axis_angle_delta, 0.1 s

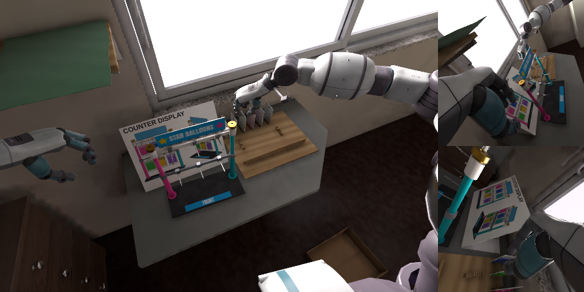R 805 60 232, 19 4 -98, 27 96 9, 6, tips 21 39 154, 23 77 155, 8 54 93. L 523 589 417, 14 -15 -98, -67 72 -20, 36, tips 22 -30 153, 34 -86 155, 9 -86 154. Base. Camera 132 279 865, 63 -9 -77, -21 -98 -5

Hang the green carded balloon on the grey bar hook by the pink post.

right position: 3.1 0.2 -3.8; rotation: 0.11 -0.18 0.98 9.7; gripper: 0.0; thumb: 0.1 1.1 -0.3; index: 0.2 -1.1 -0.3; middle: 0.0 0.0 -0.3
left position: 0.0 0.0 0.0; rotation: -0.95 0.20 -0.25 0.1; gripper: 3.7; thumb: 0.0 0.0 0.0; index: 0.0 0.0 0.0; middle: -0.1 0.0 0.0
base: 0.0 0.0 0.0
